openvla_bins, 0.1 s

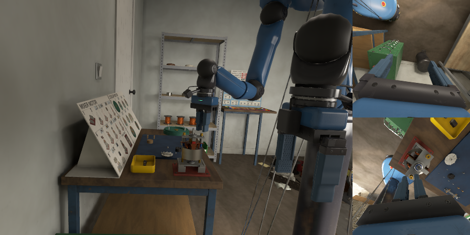R 101 40 861, -6 98 16, -75 -15 64, 18. L 210 102 376, -6 98 16, 7 17 -98, 94. Base. Camera 350, 6 -98 -16

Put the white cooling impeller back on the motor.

126 124 130 129 117 126 158 128 128 128 128 128 128 255 128 128 128
